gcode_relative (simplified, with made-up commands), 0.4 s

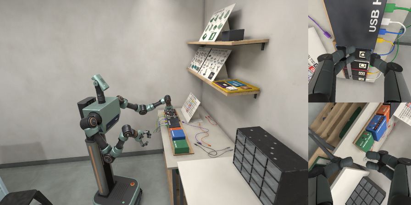R 497 -98 1053, 46 59 -67, 16 68 71, 24, tips 0 -21 130, 12 20 131, -12 20 131. L 537 577 966, 3 29 -96, -95 -30 -12, 19, tips 0 19 145, 12 -17 146, -12 -17 146. Base. Camera 913 -1141 1800, -29 89 -35, 96 28 -8

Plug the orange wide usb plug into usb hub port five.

T1 G91 G1 X0.8 Y2.2 Z-0.2 A0.0 B0.0 C0.0 S24.2
T2 G91 G1 X0.7 Y2.0 Z-1.6 A-0.1 B0.0 C0.0 S18.8
M100 (base) 37.4 91.2 -7.4
